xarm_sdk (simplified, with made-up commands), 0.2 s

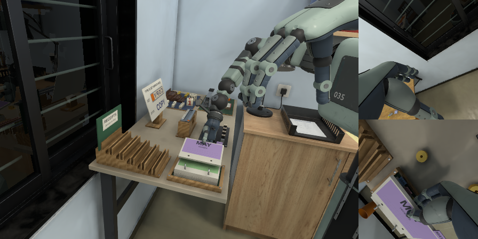R 423 -244 898, 41 90 -15, 3 -18 -98, 2, tips 13 32 105, 18 47 105, 4 46 105, -10 46 101. L 492 241 1245, 0 0 -100, -100 0 0, 81, tips 13 10 103, 18 -89 104, 3 -89 105, -11 -90 102. Base. Camera 661 472 1315, -17 -90 -40, -99 15 8
right.set_servo_cartesian([423.2, -244.0, 898.1, -98.7, -6.1, -23.8])
right.set_gripper_position(18)
right.move_thumb(12.8, 32.3, 105.2)
right.move_index(17.9, 47.2, 104.7)
right.move_middle(3.8, 46.0, 104.9)
right.move_ring(-10.0, 46.1, 101.4)
left.set_servo_cartesian([492.4, 240.6, 1244.8, 179.9, 0.0, -90.0])
left.set_gripper_position(850)
left.move_thumb(12.6, 10.3, 103.3)
left.move_index(17.7, -89.0, 104.3)
left.move_middle(3.4, -89.5, 105.3)
left.move_ring(-10.6, -90.1, 102.1)
base.move(0.0, 0.0, 0.0)

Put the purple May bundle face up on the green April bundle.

right.set_servo_cartesian([429.0, -230.2, 902.0, -95.1, -6.4, -24.6])
right.set_gripper_position(0)
right.move_thumb(11.9, 52.2, 97.2)
right.move_index(16.6, 39.0, 101.9)
right.move_middle(4.1, 39.4, 101.7)
right.move_ring(-10.0, 45.8, 101.2)
left.set_servo_cartesian([492.3, 240.8, 1244.9, 180.0, 0.0, -90.0])
base.move(-0.1, 0.0, 0.0)
